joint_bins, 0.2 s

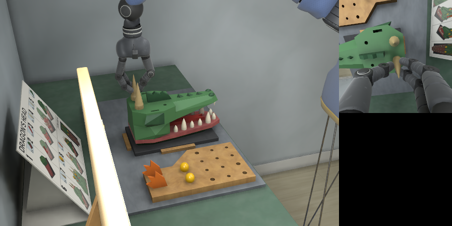R joints 121 28 -118 93 -77 25 154, 832 -170 215, 1 -1 -100, 100 -5 1, 6, tips 0 -14 176, 15 19 177, -15 10 178. Torso joints 635. Base. Camera 869 1090 809, -10 -87 -49, -99 13 -3

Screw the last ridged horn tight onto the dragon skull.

132 126 122 126 131 134 95 14 128 124 129 128 132 129 128 131 129 128 128 128 128
